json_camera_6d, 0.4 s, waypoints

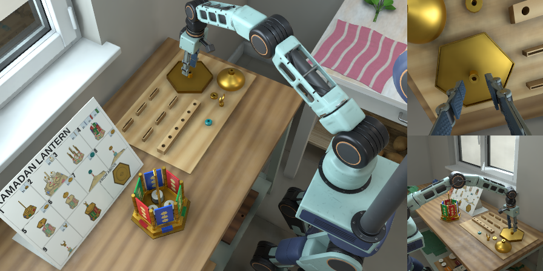R -53 -263 1628, -13 53 84, -51 69 -51, 42. Base. Camera 1242, 1 -59 -81
{"arm": {"position": [-0.053, -0.263, 1.628], "rotation": [0.848, 0.497, -0.182, -0.514, 0.689, -0.511], "gripper": 0.042}, "base": [0.000, 0.000, 0.000]}

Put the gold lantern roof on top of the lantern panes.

{"arm": {"position": [-0.053, -0.252, 1.647], "rotation": [0.849, 0.497, -0.181, -0.513, 0.690, -0.511], "gripper": 0.042}, "base": [0.000, 0.000, 0.000]}
